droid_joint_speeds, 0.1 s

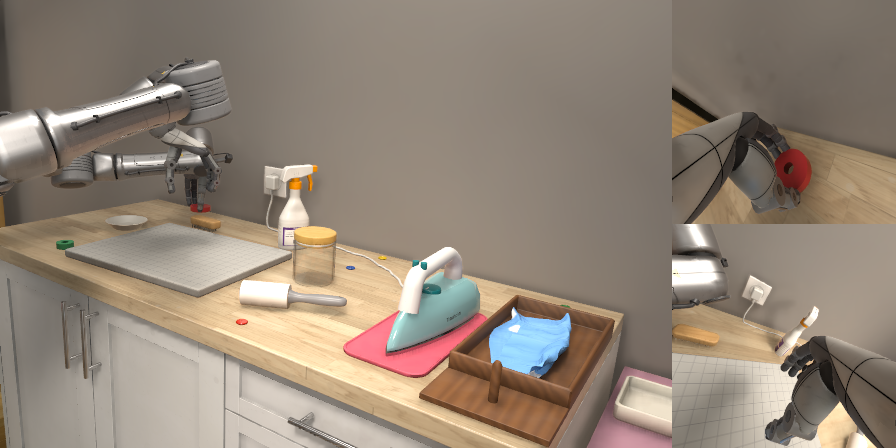R joints 105 21 -77 82 -112 92 -86, 606 125 178, 1 -1 -100, 97 -22 1, 76, tips 11 5 134, 24 97 135, 7 97 135, -11 97 131. L joints 60 42 -44 62 28 -97 91, 797 462 43, 0 2 -100, -32 -95 -2, 52, tips 13 -15 134, 26 -84 135, 7 -83 135, -11 -77 131. Torso joints 712. Base. Camera -25 -1186 471, 62 74 -25, 78 -63 5

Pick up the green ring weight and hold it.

[-0.03, -0.08, 0.01, 0.25, -0.07, -0.27, -0.24, 0.27, 0.000, 0.000, 0.000, 0.000, 0.000, 0.000, 0.000, 0.000, 0.000, 0.000, 0.000, 0.000, -0.27, 0.48, 0.28, 0.90, 0.16, -0.10, -0.42, 0.64, 0.000, 0.011, 0.005, -0.003, -0.010, 0.005, 0.000, -0.010, 0.000, 0.000, 0.000, 0.000, 0.000, 0.000, 0.000, 0.00]
